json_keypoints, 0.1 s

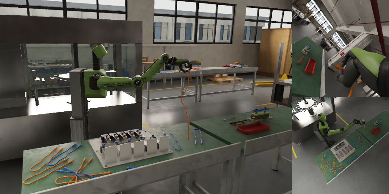R 817 -201 1383, 56 -19 -81, 83 17 53, 0, tips 18 38 106, 19 57 108, 7 45 62, -10 43 56. Base. Camera 426 -2032 1629, 3 97 -24, 100 -2 1
{"arm": {"points": [749.6, -178.2, 1479.3, 808.6, -202.9, 1377.2, 825.2, -199.4, 1387.9], "thumb": [17.5, 37.5, 105.7], "index": [18.6, 57.0, 107.8], "middle": [6.5, 44.9, 62.2], "ring": [-10.0, 43.4, 55.8]}, "base": [0.0, 0.0, 0.000]}

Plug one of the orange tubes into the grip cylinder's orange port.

{"arm": {"points": [759.9, -154.0, 1451.5, 822.4, -181.2, 1352.3, 838.9, -176.2, 1363.4], "thumb": [20.2, 61.6, 88.6], "index": [25.6, 30.2, 81.8], "middle": [6.5, 45.0, 62.1], "ring": [-10.0, 43.5, 55.8]}}
